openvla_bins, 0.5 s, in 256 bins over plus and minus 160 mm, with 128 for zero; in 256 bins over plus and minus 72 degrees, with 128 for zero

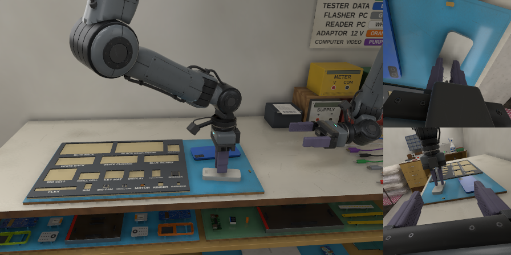R 328 20 917, -100 2 -9, -9 -41 91, 94. L 85 112 877, -1 91 40, 14 40 -91, 18. Base. Camera 499, 1 -91 -40

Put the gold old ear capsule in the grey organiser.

128 128 128 128 128 128 255 197 121 147 128 117 123 48 128 128 128
